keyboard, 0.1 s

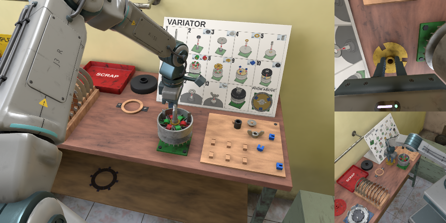R 8 565 670, -1 100 0, -24 0 -97, 23. Camera 578, -1 64 77, 100 2 0

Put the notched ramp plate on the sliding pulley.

> a1 r23 s2 q1 x9
